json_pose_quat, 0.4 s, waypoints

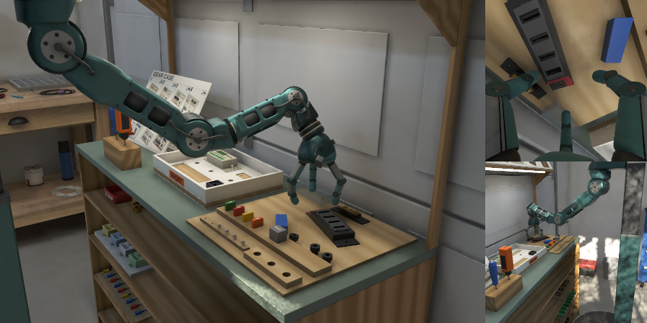R 618 -188 909, 0 0 -100, -36 93 0, 95, tips 0 -56 152, 48 28 152, -48 28 153. Base. Camera -194 -1018 1389, 55 77 -32, 81 -58 -1
{"arm": {"position": [0.618, -0.188, 0.909], "rotation": [0.000, -0.184, 0.983, 0.000], "gripper": 0.095, "thumb": [0.000, -0.056, 0.152], "index": [0.048, 0.028, 0.152], "middle": [-0.048, 0.028, 0.153]}, "base": [0.000, 0.000, 0.000]}

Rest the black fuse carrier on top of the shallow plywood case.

{"arm": {"position": [0.618, -0.267, 0.899], "rotation": [0.000, -0.081, 0.997, 0.000], "gripper": 0.096, "thumb": [0.000, -0.057, 0.152], "index": [0.049, 0.028, 0.152]}}
